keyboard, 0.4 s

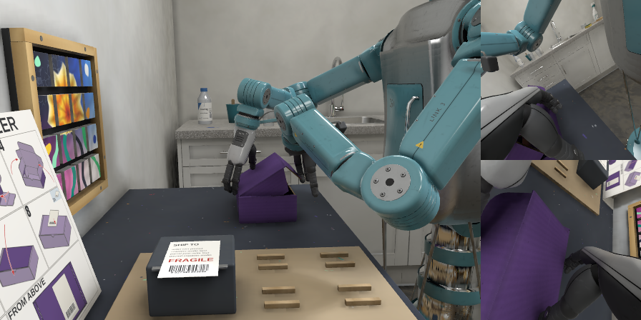R 3 240 1028, 5 85 52, -52 47 -71, 85, tips 14 -3 124, 20 98 125, 4 96 125. L 160 236 932, 22 97 11, 6 10 -99, 83, tips 15 2 125, 21 -96 125, 7 -96 125. Base. Camera 322, 0 18 98, 100 2 0

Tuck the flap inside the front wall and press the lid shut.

R> x3 thumb 1 0 0 index 1 -1 0 L> a19 f8 s1 k1 j10 middle -4 0 0
